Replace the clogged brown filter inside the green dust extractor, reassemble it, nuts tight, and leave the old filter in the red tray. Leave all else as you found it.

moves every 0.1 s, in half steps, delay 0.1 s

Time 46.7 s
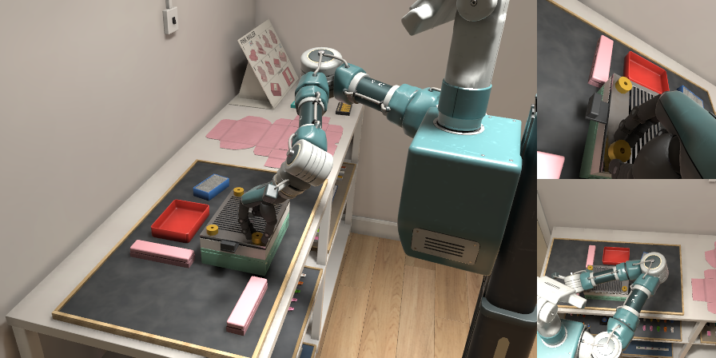C529 R497658480500600500410500543018t516528624i524562626m506562625r490540564l479539558e536587548

R501496499501386499500i498490497m500492498r500500497l501501497e594484573
R500496497500390500500r500500497l501501498
R500496497500406500500l501501498e565474537
R500498497500420500500r500500497l500500498e539454512
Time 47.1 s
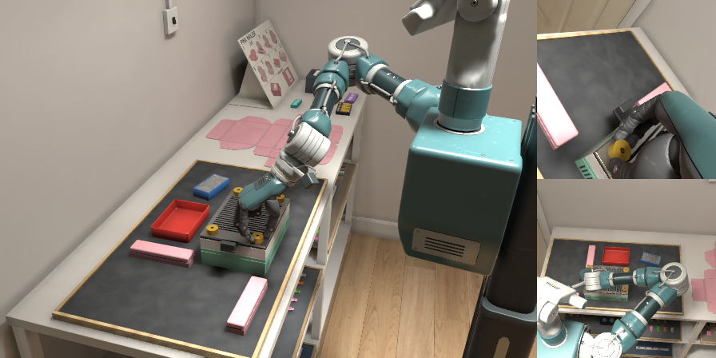C529 R497657480501600501406501467018t516529624i524562626m506562626r490540561l479540555e553583560

R502498496499426499500
R503498497499432499500t499515495i498489496r500501497l500500498
R503498497497440500500
R503498497499444501500e497496497
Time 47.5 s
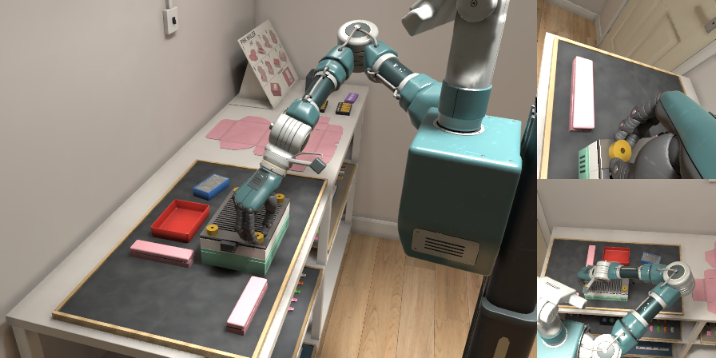C529 R497657480501600501433501425018t515529624i524561626m506562626r490541558l479540552e556575559

R503498497500446500500r500501499l500501499
R503498497500442500500
R503498497499432499500
R503498497499424499500t502516495m500492496r499501499l500501499
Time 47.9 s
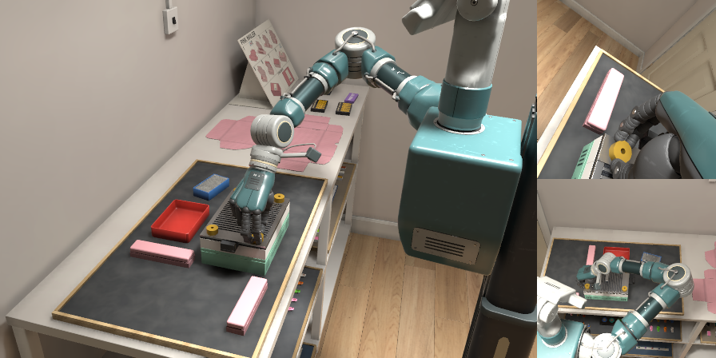C529 R497657480500600501465501406018t514529624i524561625m506562626r490542557l478541552e555581560

R503500497499416499500e457550480
R504500499500400500500
R503500500500386500500t502513497i499492498m500494498r500501499e427530448
R503500500500382500500t502511497i499493498m500495498
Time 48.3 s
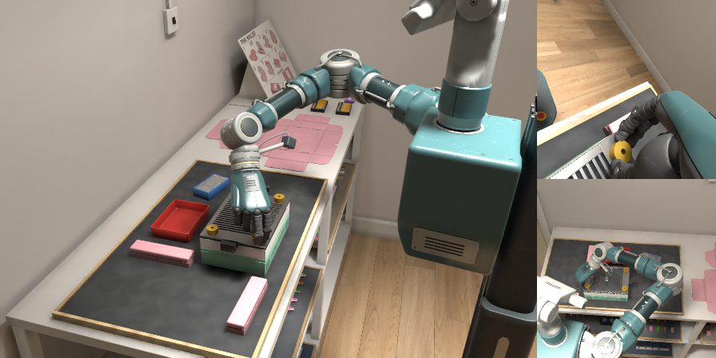C529 R497658480500600500543500410018t514529624i524561625m506562625r490543556l478542551e542594553

R501500499501380499500e424506426
R501500499501380499500t502512497
R501498499501392499500t502514497i499492498m500494498e445498433
R501500499501426499500t501516496
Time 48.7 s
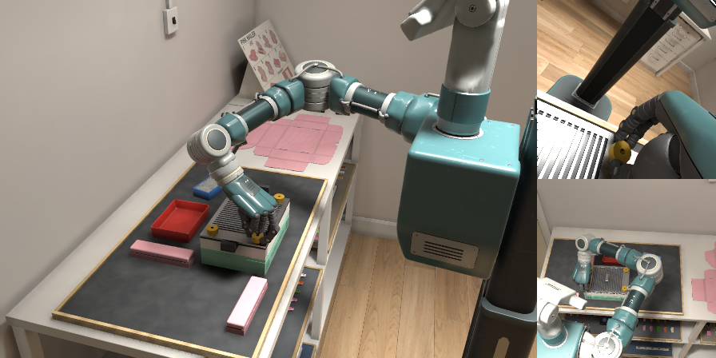C529 R498658480500600499594499466018t516528624i524561625m506562625r490543556l478542551e530595542

R503500500503462500500t500511497i499494498m500496498
R503498500501498501500t500502499i499499499m500499499
R501498499501532501500t500499500i499501500m500501500e511494514
R501496499501574501500t500499500i500502500m500502500
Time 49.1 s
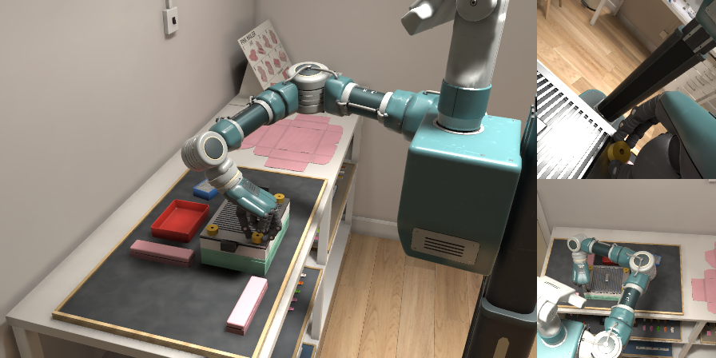C529 R498657480501600500599499485020t516527624i524561626m507562625r490543556l478542551e526595536

R501494499501606501500t500498500i500502500m500502500e555498567
R503496500501618501500t500498500i500502500m500503500
R503498497501620501500t500494500i500509500m500508500r500499502l500499501e579490574
R502500496500620500500t500493500i500511500m500510500r500496503l501497503
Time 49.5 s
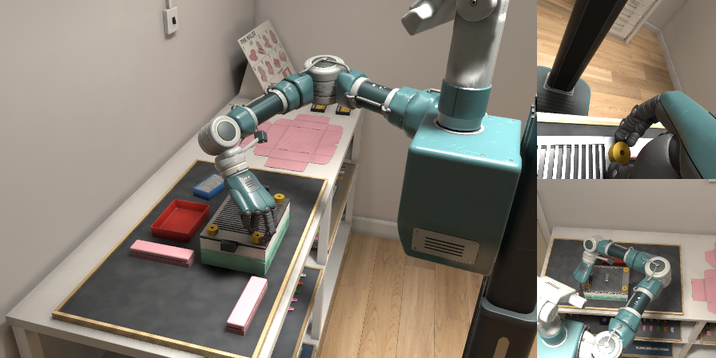C529 R498657480500600501551501414027t515523624i524565626m507566625r490543556l478542551e540593552

R499498496499616501500t500496500r500498506l500499504e576472555
R499498496500606503500r500499504l501498504
R500498494500598503500r500500503l501499506e549438520
R502500496500582503500r500501504l501499504e530422499
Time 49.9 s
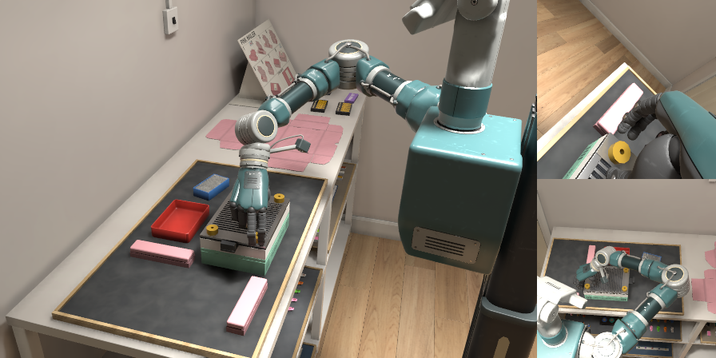C529 R497657480501600501473501404040t515519624i524574626m507574625r490540561l479539556e553583560

R500498497500562503500e513422485
R499498499500550500500r500500502l500500501
R500498500500546500500r500500502l500500501e501446477
R501498499500546500500e503484494
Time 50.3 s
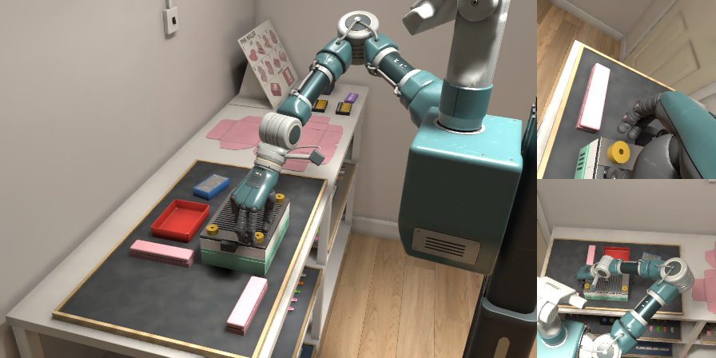C529 R497656480500600501440501420040t515519624i524574626m507575625r490541565l479539559e555571557

R502500496500552500500r500500501e505538517
R499500499500564500500e503580530
R497498500501572501500e494596525
R499498501500578503500t500504500i500495500m500496500
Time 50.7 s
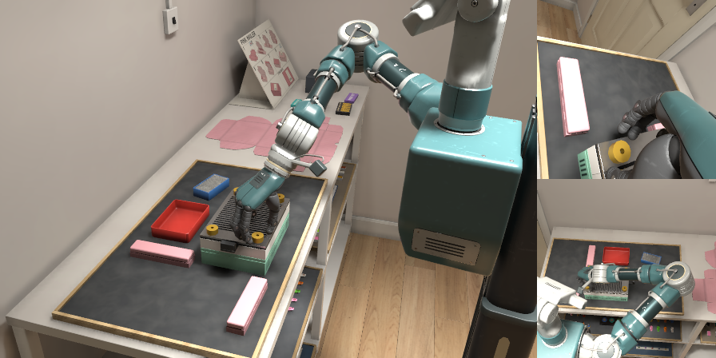C529 R497656480501600500412501452040t515519624i524574626m507575625r490541566l478539560e555576559

R501502499500592503500t500505500i500494500m500495500
R502504496501604501500t500505500i500494500m500495500
R500504494500612500500t500504500i500494500m500495500
R502506496501608499500t500504500i500494500m500495500e410520422
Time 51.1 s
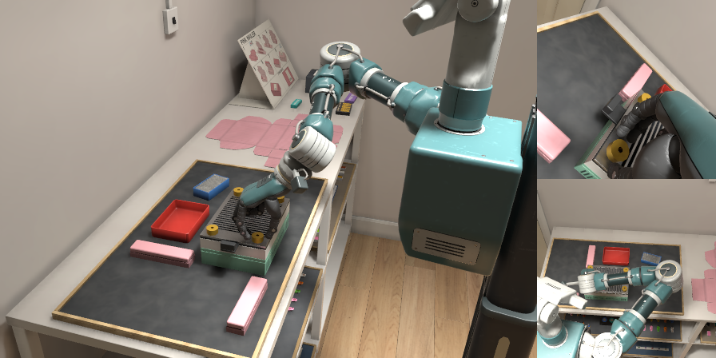C529 R497657480500600499405500531028t515525624i524567626m507569625r490541566l478539560e540589551

R503504497503570500500t500504500i500494500m500495500
Rt500504500i500494500m500495500
Rt500504500i500493500m500495500
R503500497501500499500t500501500i499497499m500499500
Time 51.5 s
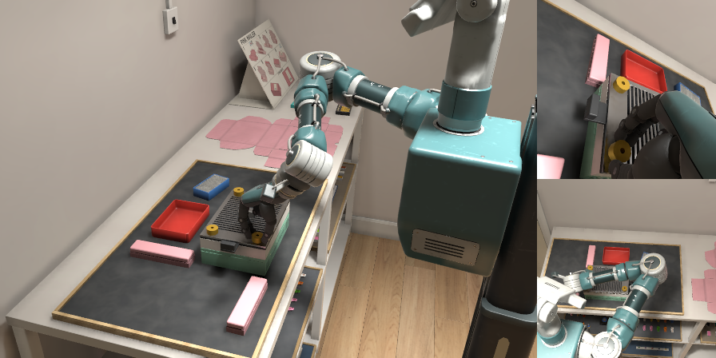C529 R497657480500600500419500559020t516527625i525562627m507563626r490541566l478539560e533591545

Rt500508498i498495498m499498499r500500499l501500499
R503502497501492499500t500515495i498492496m499495497r500500497l501500497
R501500499500450497500t501518494i498490496m499493496
R501498499500406497500t501516495i498489496m500493497r500500497l501500497e576482569
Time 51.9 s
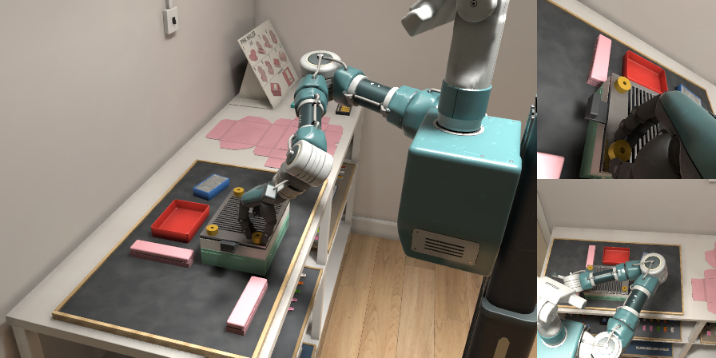C529 R497658480501600500411501546018t515529624i524562625m506563625r490541563l479539557e536590548

R501498499500388500500t501517495i498489497m500493498r500500497l501500497
R500496497500390500500e590484563
R500496497500404500500r500500497l500500498e571478543
R500498497499418501500t500516495i498488496l500500498e549464523
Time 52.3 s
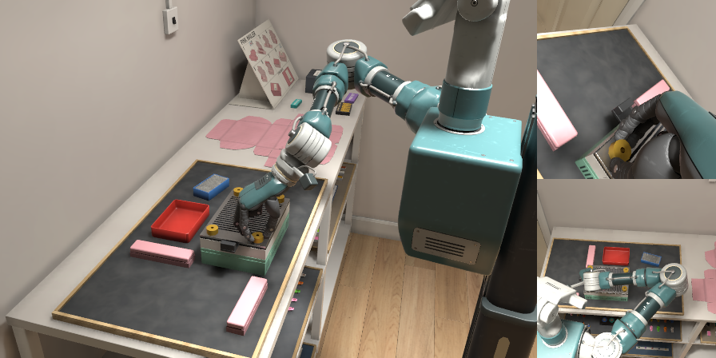C529 R497657480501600501405501470018t516530624i524562626m506563625r490540560l479539554e553586560

R500498497499426499500r500501497
R500498497499430499500
R500498497499436499500l500501499
R503498497499442501500m500493497r499501498e499490496
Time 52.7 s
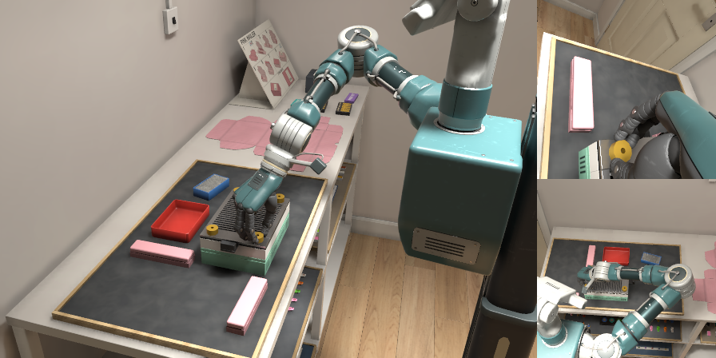C529 R497657480501600501433501426018t515529624i524562626m506563625r490541558l479539553e556579560

R502498496500442500500
R502498496500438500500t501515496i498490497l500501499
R503498497499428499500t501511497i499492498m500495498r500501499
R503500497499422499500t501512497l500501499
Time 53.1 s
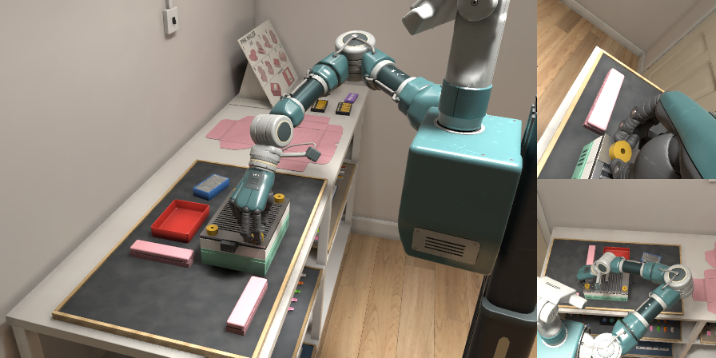C529 R497657480500600501473501404018t515529624i524561626m506563625r490542556l478541551e554586561

R503500497499414499500l500501499e460544480
R504500499500398500500
R503500497500386500500e424530445
R501500499500380500500t502513496e423514436
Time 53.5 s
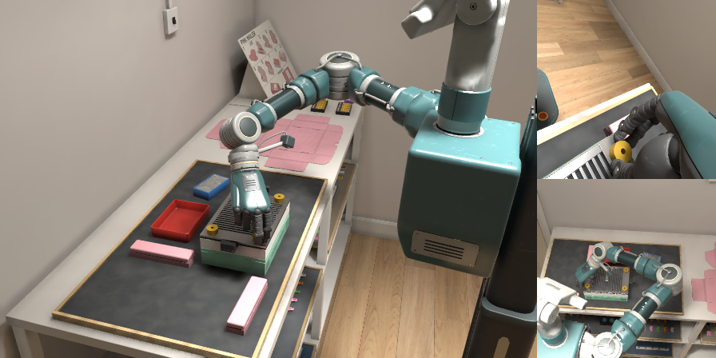C529 R497657480500600500545500411018t514529624i524561626m506562625r490543556l478542551e541595553

R501502499500380500500t502515496i498491497m500494498
R501500499501380499500t502517495e431504424
R501500499501394499500t502518495i498490497
R501502499503430500500e467494457
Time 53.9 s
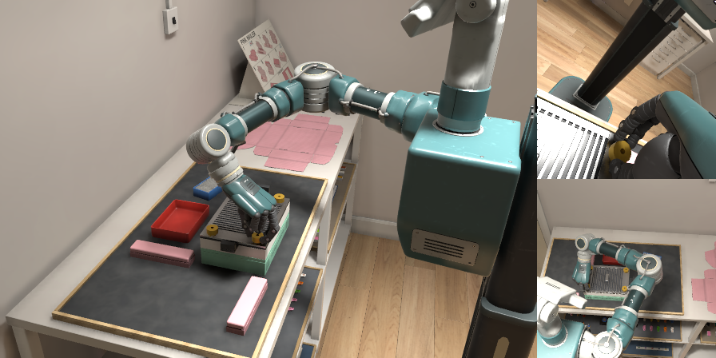C529 R497657480500600499595499468018t515528624i524561626m506562625r490543556l478542550e530596541

R501500499503468500500t500511497i499494498m500496498
R501498499501500501500t499502500i500499500m500499500
R501498499501534501500t499499500i500501500m500501500
R503496497501578501500t500499500i500502500m500502500e534502545
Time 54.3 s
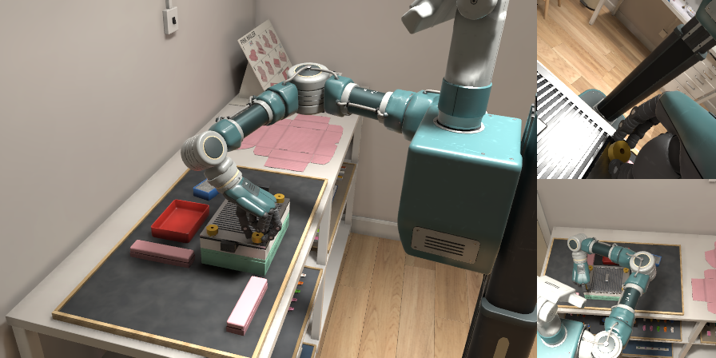C529 R498657480500600500598500479020t515527625i525562626m506563625r490543556l478542550e527596538

R503496497501608501500t500498500i499502500m500502500e552498564
R503496500501618501500t501498500i500503500m500503500e570494574
R501498499500620500500t501494499i500510499m500507500r500499502l500499502
R502500496500620500500t500493499i500511499m500510500r500499504l500499503e583482567
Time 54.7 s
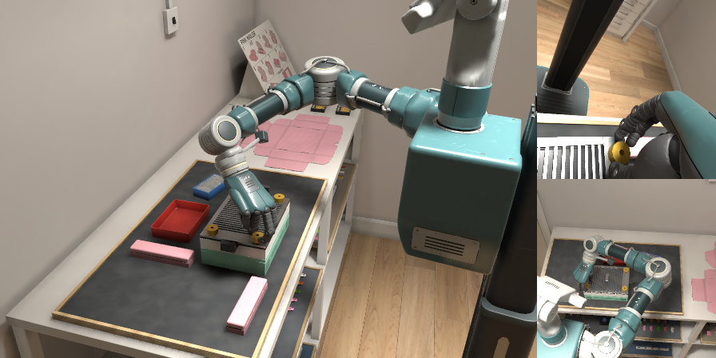C529 R498657480501600501549500413027t515524625i524566626m506566625r490542556l478541551e540595552

R500496494500616503500t500495500r500497505l501498506
R500498494500602503500r500499506l501500504
R500498497500590503500l501500502e546442520
R499498499501578501500r500500504l500500502e528420501
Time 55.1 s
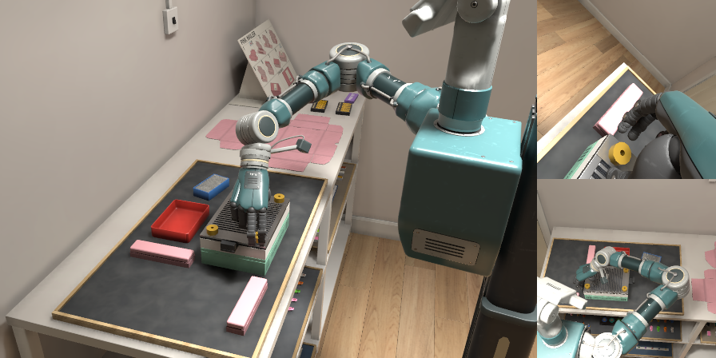C529 R498657480501600501474501403041t515519624i524575625m506574625r490540563l478540556e553585560

R500498497501564501500r500500502
R500500497500554500500r500500502
R499498499500552500500l500500502e503460489
R500500497500552500500r500500501e505502506
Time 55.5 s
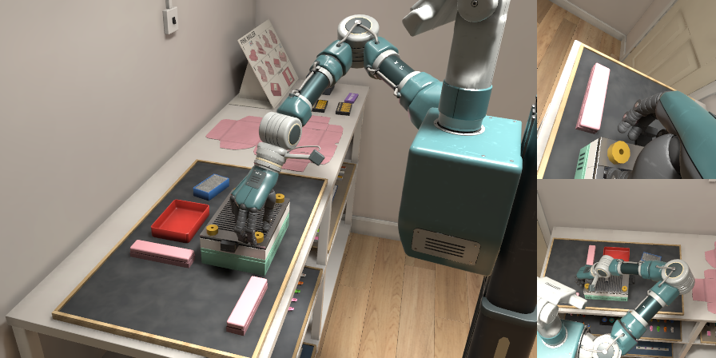C529 R497656480501600501439501421041t515519625i524575625m506574625r490540565l478540558e555573558

R501500499500558500500e506552521
R500500500501568501500l501499501e502586528
R497498500500576503500t500501500e488588514
R499500499500586503500t500506500i500495500m500495500
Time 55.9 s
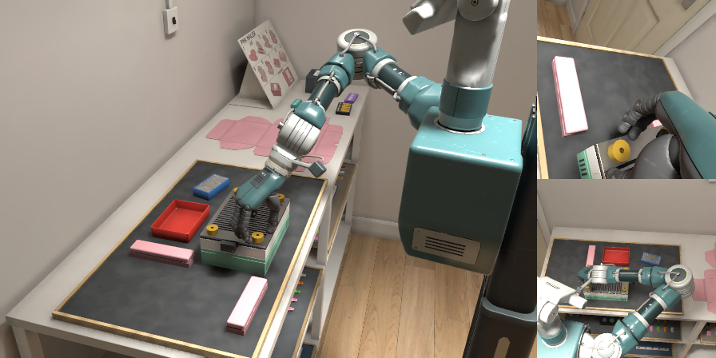C529 R498656480501600501410501456041t515519625i524575625m506574625r490540566l479539560e556581561

R502502496501598501500
R502502496501608501500t500505500m500495500
R502506496501614501500t500505500i500495500m500495500e405522425
R503506497503596500500t500504500m500495500
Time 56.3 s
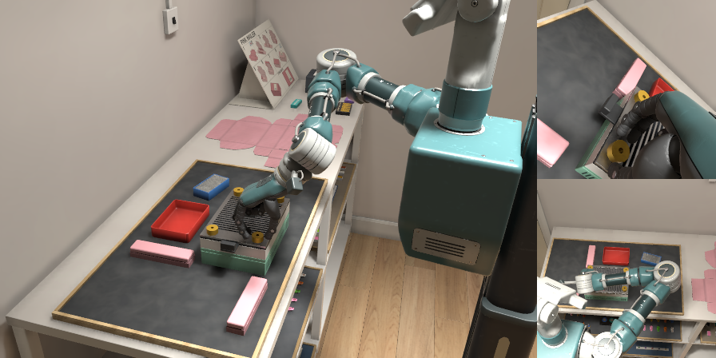C529 R498657480500600499404501529030t515525625i524570625m506569625r490540566l479539560e543591554

R503502497503550500500t500504500i500496500m500495500
Rt500505500i499495500m500495500
Rt500500499m500495500
R500500497501500499500i500495500m500495500
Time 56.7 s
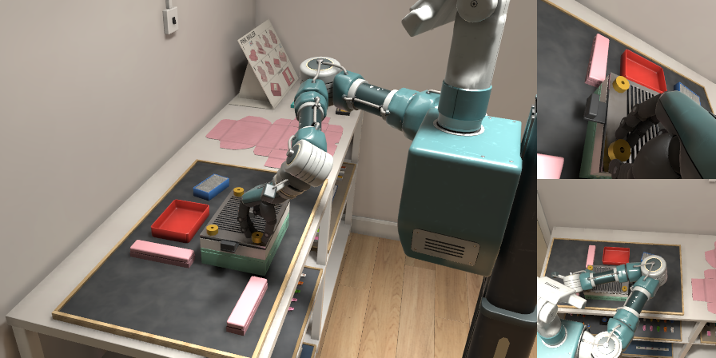C529 R498657480500600500419500559021t516528625i524564625m506563626r490540566l479539560e533594545

Rt499506498i500498499m500498498l500500499
R502500496t500514497i499496499m500496498r500500497l500500498
R502500496500476500500t501521495i499494498m500494497l501500497
R500498497499430499500t501518495i499493498m500493497r500500497e555482550
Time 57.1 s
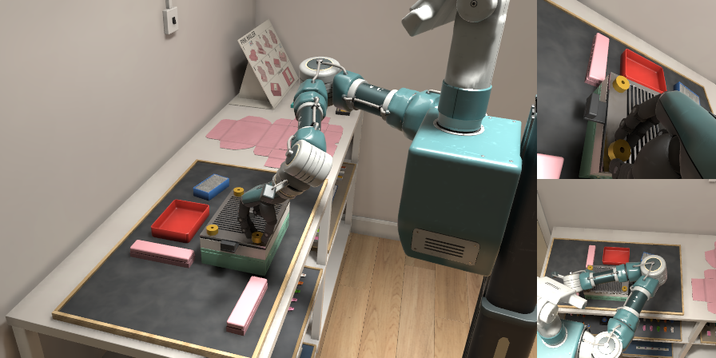C529 R498658480500600500415500553018t515530624i524563625m506563625r490540564l479539558e534594546

R499498499499398499500m500492497r500500497l501501497
R499498499500390500500t502517495r500500497e593482569
R497496497500394500500r500500497l500500498
R499498496500408500500r500500497l500500498e561472533
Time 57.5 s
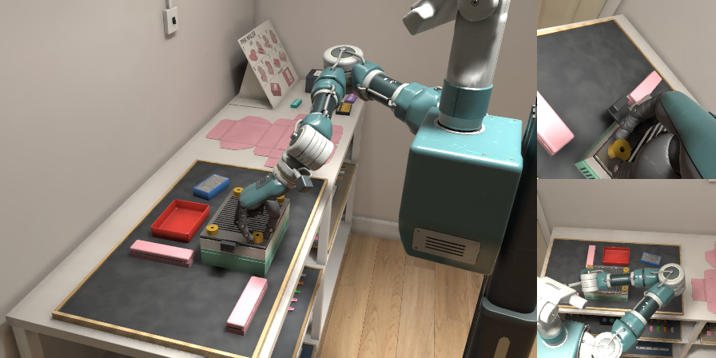C529 R497657480501600501402502479018t516530624i524563625m506562625r490540560l479540555e551589560

R499498496497420500500
R500498494499426499500r500501497l500501498e522466506
R500498494499432501500
R502498493499436501500
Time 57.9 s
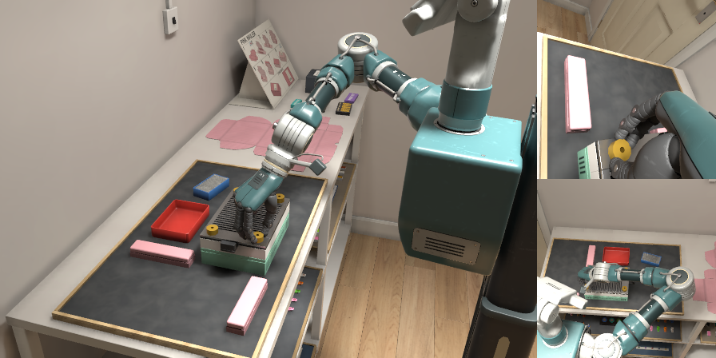C529 R497657480501600501429501430018t516529624i524563625m506562625r490541557l479540552e557582562

R503498494499436499500r499501499l500501499e496502498
R503498494499434499500
R504498493500428500500
R506500495500422500500r500502499l500501499
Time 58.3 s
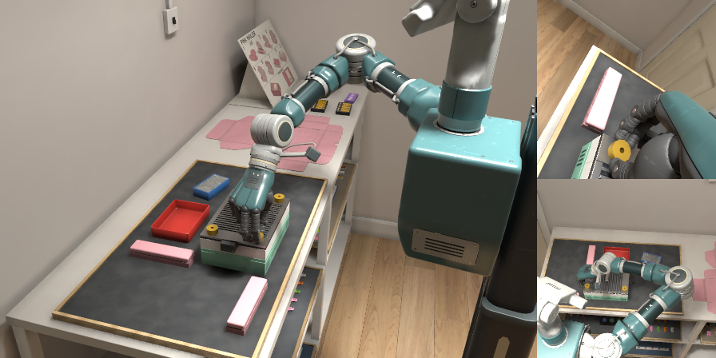C529 R497657480500600501470501404018t516529624i524563625m506562625r490541557l478541552e554587561

R504500496499416499500e461544482
R504500496499402499500
R506500497500386497500e428528450
R504500499501380499500
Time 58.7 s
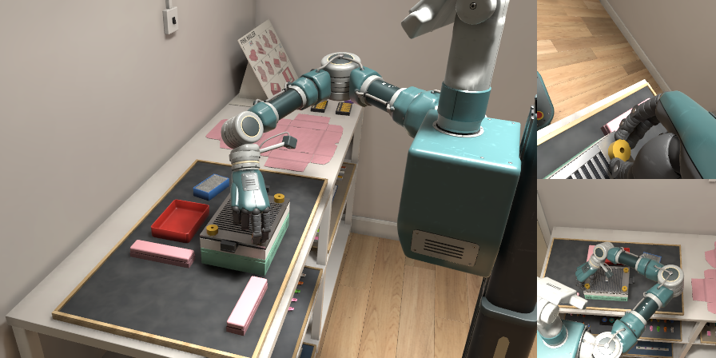C529 R497657480500600500530500405018t516529624i524563625m506562625r490543556l478542551e547594557

R503500497501380499500e420514427
R504500499501380499500e429504422
R504502499501388499500
R504500499501420499500e463500452
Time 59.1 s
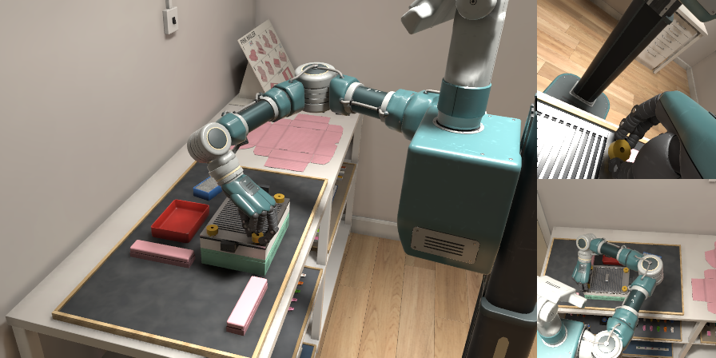C529 R497657480500600499596500473018t516529624i524563625m506562625r490543556l478542551e528597539

R503500500501458499500t500513497i499495499m500495498
R503500500503494500500t500504499i500498499m500499499
R504498499503526500500t500499500i500501500m500501500
R503496500503568500500t500499500m500501500
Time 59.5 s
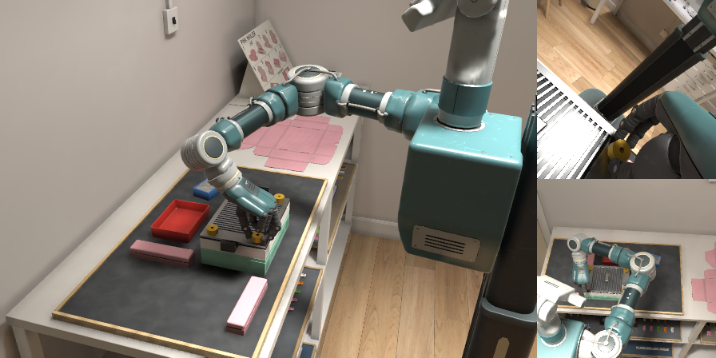C529 R497657480500600500598500481020t516528625i524563625m506562625r490543556l478542551e527597537

R501496499501602501500t500499500i500503500m500502500
R503496500500618500500t501499500i500503500m500503500
R504498499500622500500t501495500i500506500m500507500r500499502l500499501
R502498496501622501500t500491499i500509500m500510500r500498504l500499503
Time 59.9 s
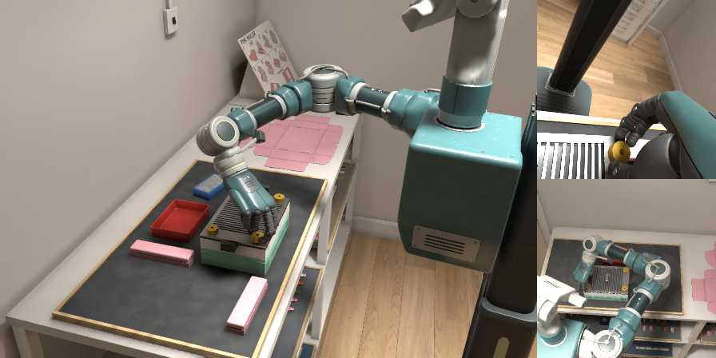C529 R498657480501600500553500415026t516525625i524567625m506566625r490543556l478542551e540599552

R500498494501618501500t499494499r500497505l500499504
R499498496499604501500r500499506l501498506
R499498496499592501500e546400520
R500500497501582501500r500501504l500500502
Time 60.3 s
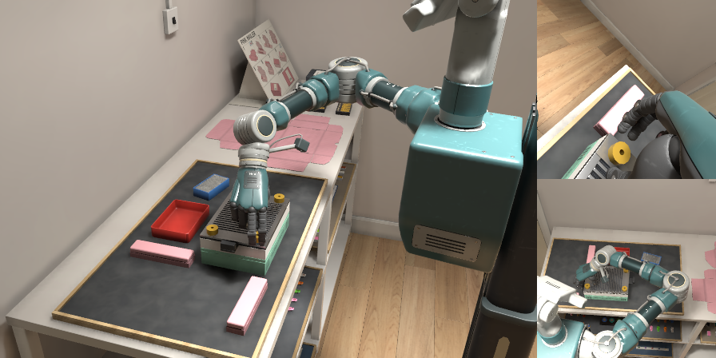C529 R498657480501600500479500402040t515519624i524574625m506574625r490541563l478540557e553590561

R497496500501574501500r500500502l500500502e521406494
R500498497499562501500r500500502
R501498499500556500500e507472496
R500498497500556500500r500499501e507516507
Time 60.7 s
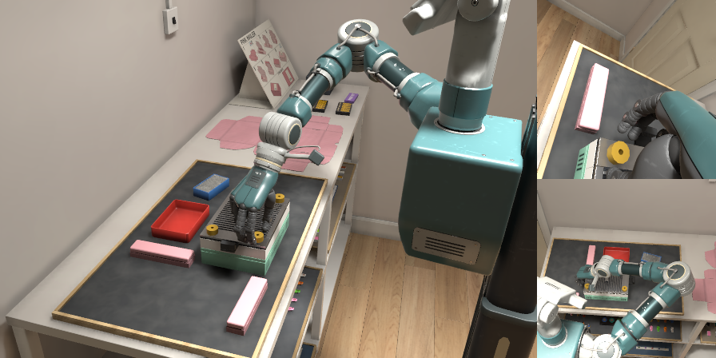C529 R497656480500600500439501421040t515519624i524574625m506574625r490541565l478540559e556576559

R500500497501564501500e504562518
R499500499501572501500e497588520
R497498500500580503500t500501500i500498500m500498500e480582502
R500500500500592503500t500504500i500495500m500495500
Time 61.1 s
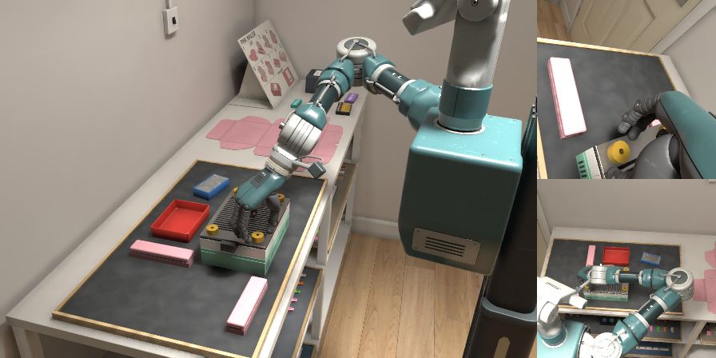C529 R497656480501600500409501459040t515519624i524574625m506574625r490540566l478540559e556586562

R503502497501602501500
R502504496500610500500t500504500i500496500m500495500
R502506496500614500500t500503500i500496500m500495500e405522419
R502504496503584500500t500503500i500496500m500495500
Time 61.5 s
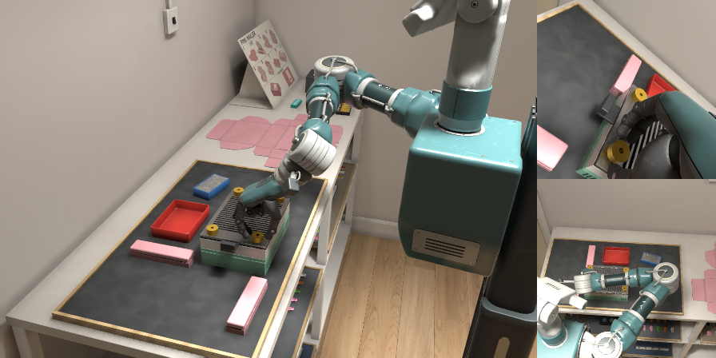C529 R497657480500600499406501535031t515523624i524569625m506568625r490540566l478540559e542595554

R502500496504536499500t500503500i500496500m500495500
R504502499t500503500i500496500m500495500
Rt500503500i500496500m501500500
Rt500503500i500495500
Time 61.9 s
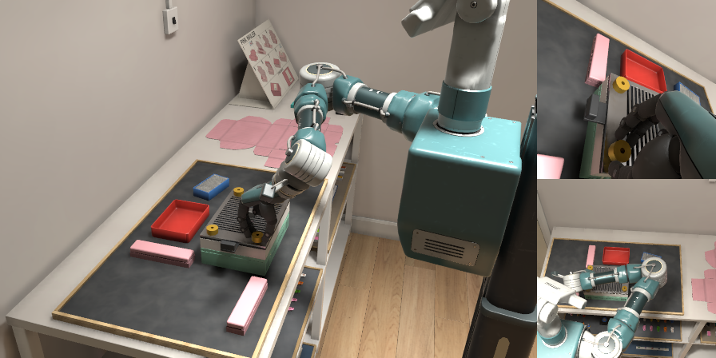C529 R498657480500600500419500559022t515527624i524564625m506563626r490540566l478540559e533597545

Rt500504500i499500500
R502500496500500500500t500501500i499499499m500498499
R499500496t500507498i499495498m499494498r500501499l501500499
Rt501512496i499491497m499492497r500500497l501500497
Rt501510497i499493498m499494498
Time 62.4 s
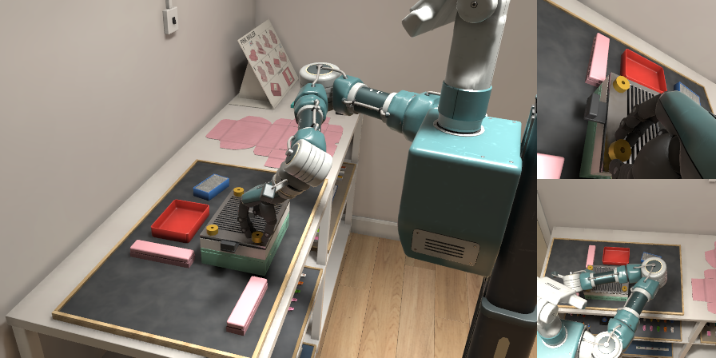C529 R497657480500600500419500559020t515528624i524563625m507564625r490540566l478540559e533597545

R502500496t501511498r500500497
Ri499495499r500500497l501500498
R502498496500484500500l501501498
R500498497500440500500t501511497r500500497l500501498e548482548
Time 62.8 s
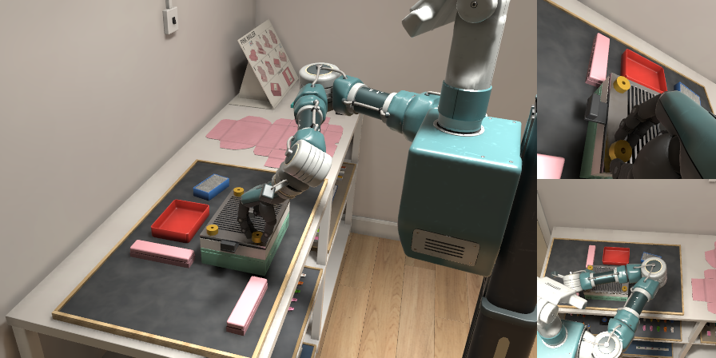C529 R497658480500600500419500559019t515529624i524562625m506563625r490540562l479540556e533597545

R501498499500402500500t502512497i499493498m500493498r500500497l500500498
R501496499500390500500t502510497i499494498m501495498l500500498
R499496499500392500500t501512497i499493498m500494498r500501497l500501498e589482559
R499498496500404500500t500513496i499492498e565470537
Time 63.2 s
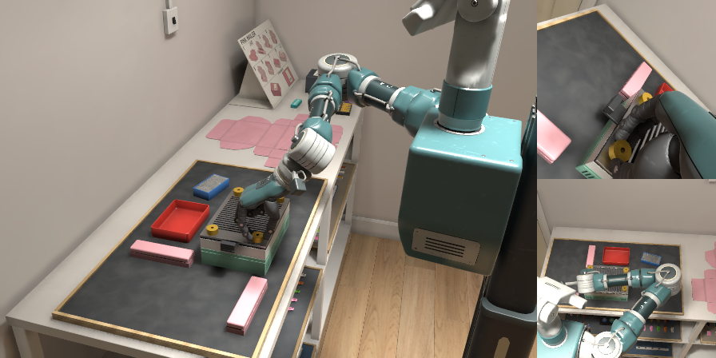C529 R497657480501600501400501492019t516529624i524562625m506563625r490540559l479540553e551593560

R499498496499418499500t500516495m500493497l500501499e545464524
R499498496499424499500r499501499l500501499
R500498497497428500500t502515495
R502498496499432501500r500502499
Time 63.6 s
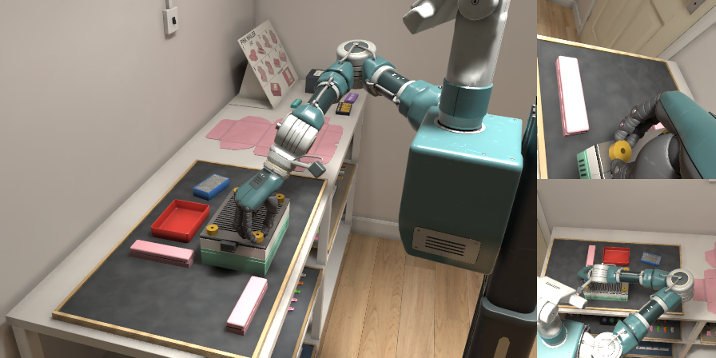C529 R497657480501600501424502435018t514529624i524561625m506562625r490541557l478542551e557587563

R502498496499434501500
R502500496500430500500e489546500
R503500497500420500500
R504500496499412499500
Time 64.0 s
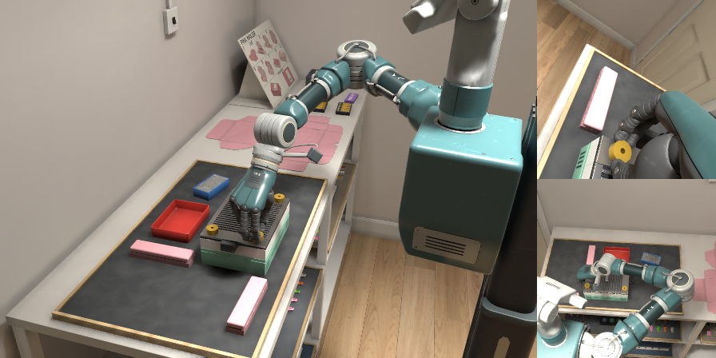C529 R497657480500600501466501406018t514529624i524561625m506562625r490543556l478542551e554593562

R503502497499400499500
R503502497500388500500
R503500497500382500500e420520438
R501500499501380499500
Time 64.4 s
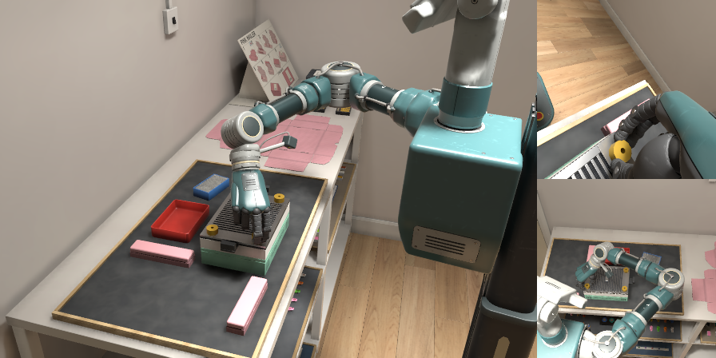C529 R497657480500600500541500409018t515529624i524561625m506562625r490543556l478542551e541601553

R501500499501402499500
R501500499501438499500e463500461
R503496497503470500500
R503492497
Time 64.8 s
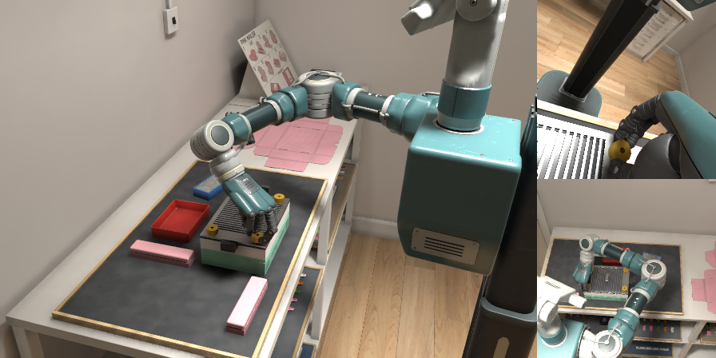C529 R497657480500600499584499446018t515529624i524561625m507562625r490543556l478542551e532601544

R501492499
Rt502513497m499494498
Rt502510498i498495498m500496499
hold
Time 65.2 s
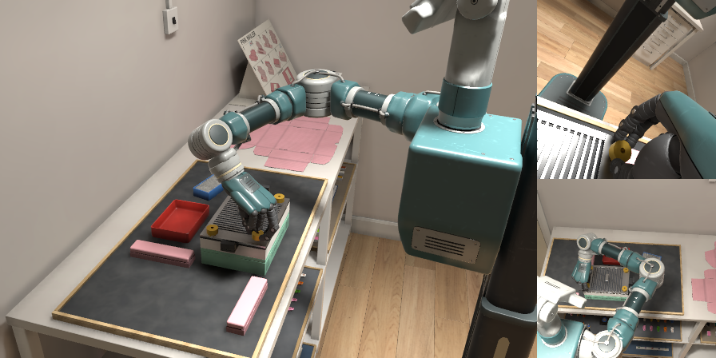C529 R497656480500600500587500450018t515529624i524561625m506562625r490543556l478542551e531600543

hold
hold
hold
R501498499
hold
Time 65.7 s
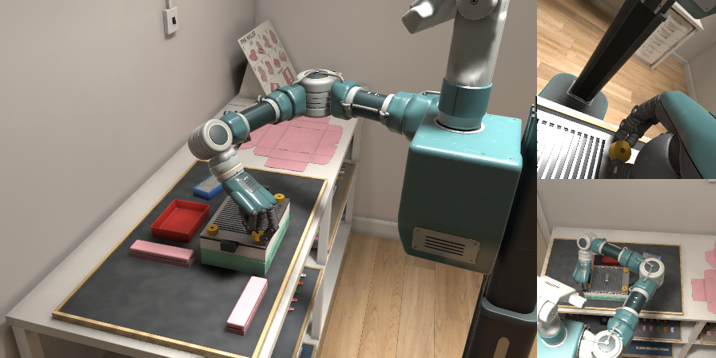C529 R497656480500600500587500450019t515529624i523562625m507563625r490543556l478542551e531600544

hold
R501496499
R500484500500502500500
R497470506500508500500
R489468521500524500500
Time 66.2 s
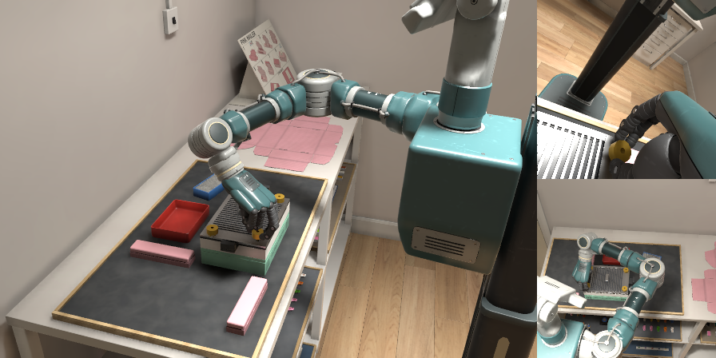C529 R497654481500600500586500449019t515529624i523562625m507563625r490543556l478542551e532599544

R483472538500542500500
R477482552500560500500
R471488560500570500500
R468490563500574500500
